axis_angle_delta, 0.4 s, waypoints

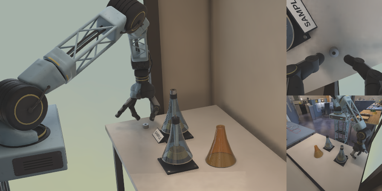R 578 582 61, 0 0 -100, -87 49 0, 45, tips 0 -35 176, 30 125 157, 0 33 178, -30 124 157. Base. Camera 151 -1280 902, 21 91 -36, 97 -25 -7

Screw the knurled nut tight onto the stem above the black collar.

position: 0.1 0.1 -1.4; rotation: 0.66 -0.57 -0.48 0.3; gripper: 4.5; thumb: 0.0 0.1 0.0; index: 0.0 0.0 0.0; middle: 0.0 0.0 0.1; ring: 0.0 0.0 0.0
